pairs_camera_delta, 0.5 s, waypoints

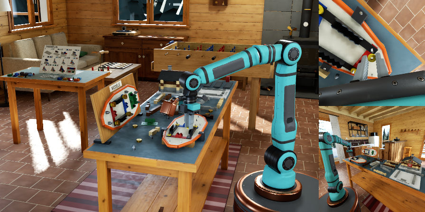R 144 97 1902, 0 96 28, 59 23 -78, 19. Base. Camera 735, 0 -96 -28

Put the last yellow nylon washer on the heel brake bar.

position x=+1 y=+17 z=+5 rotation rx=+0.1 ry=+0.0 rz=+0.0 grip=-7 | base forward=+0 left=-1 turn_left=+0.0
